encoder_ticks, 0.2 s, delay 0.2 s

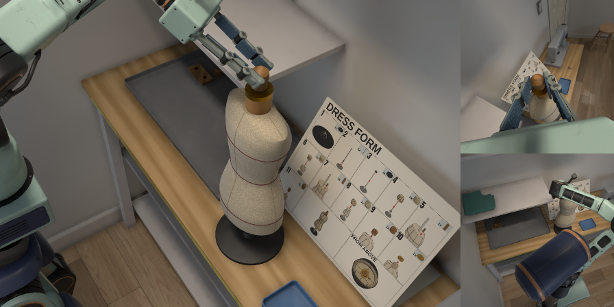R joints 89 40 110 117 88 -85 98, 492 -235 525, 44 -68 -59, -84 -54 0, 31. Torso joints 442. Base. Camera 22 -837 1168, 38 54 -75, 83 -56 1
3057,2504,3300,3384,3054,1077,3160,31,442,0,0,2048

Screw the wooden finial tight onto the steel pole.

3056,2505,3298,3385,3054,1078,3160,50,442,0,0,2048
